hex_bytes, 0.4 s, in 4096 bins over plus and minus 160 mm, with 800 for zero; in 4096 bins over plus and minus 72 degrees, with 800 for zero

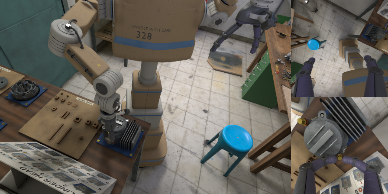R -88 693 398, -3 100 3, 38 4 -92, 12, tips 0 -15 130, 0 14 131. L 341 306 528, 0 100 0, -100 0 -9, 126, tips 0 75 146, 0 -74 147. Base. Camera 790, 8 74 67, 99 -10 0

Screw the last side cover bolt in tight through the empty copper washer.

7F280C7FE7ED7CD2E2E738008008008007ED7FF7FE7FA800800800800000800800800800800800800800800
